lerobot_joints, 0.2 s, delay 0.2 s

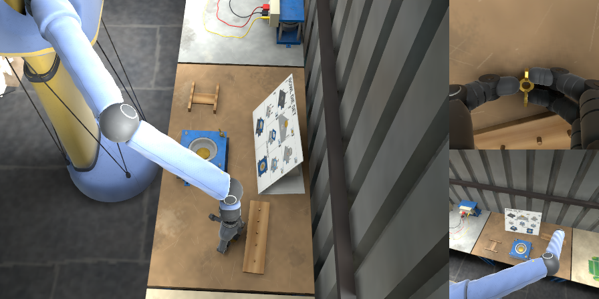R joints 79 62 -122 55 -51 17 33, 697 -864 2, 1 -1 -100, 52 86 -1, 9, tips 0 -17 158, 15 14 159, -15 15 160. Torso joints 926. Base. Camera 677 -1592 1811, 0 54 -84, 100 -1 -1
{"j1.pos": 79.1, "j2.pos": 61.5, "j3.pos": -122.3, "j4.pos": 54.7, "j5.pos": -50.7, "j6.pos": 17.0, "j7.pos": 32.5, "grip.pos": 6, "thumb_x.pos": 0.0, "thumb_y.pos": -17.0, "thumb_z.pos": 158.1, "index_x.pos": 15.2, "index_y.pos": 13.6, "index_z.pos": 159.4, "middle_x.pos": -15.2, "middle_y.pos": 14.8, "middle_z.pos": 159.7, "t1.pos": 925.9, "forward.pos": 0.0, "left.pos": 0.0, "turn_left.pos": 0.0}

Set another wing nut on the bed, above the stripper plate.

{"j1.pos": 84.2, "j2.pos": 64.5, "j3.pos": -122.3, "j4.pos": 61.5, "j5.pos": -54.7, "j6.pos": 13.6, "j7.pos": 29.8, "grip.pos": 0, "thumb_x.pos": 0.0, "thumb_y.pos": -14.0, "thumb_z.pos": 157.1, "index_x.pos": 15.2, "index_y.pos": 9.7, "index_z.pos": 157.9, "middle_x.pos": -15.2, "middle_y.pos": 11.1, "middle_z.pos": 158.3, "t1.pos": 925.9, "forward.pos": 0.0, "left.pos": 0.1, "turn_left.pos": 0.0}
